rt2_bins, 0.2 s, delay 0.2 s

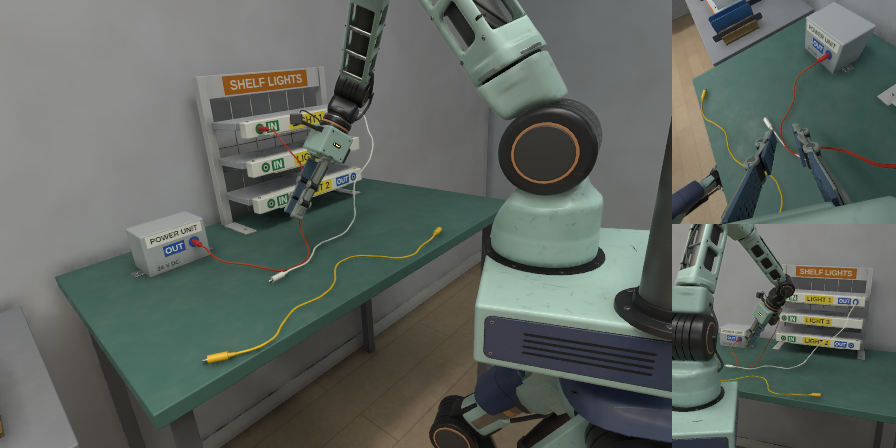R 500 -141 932, 38 43 -82, 76 -65 0, 30. Base. Camera 61 579 1193, 41 -84 -34, -91 -40 -9

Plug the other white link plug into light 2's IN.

0 130 148 108 128 128 153 200 128 128 128
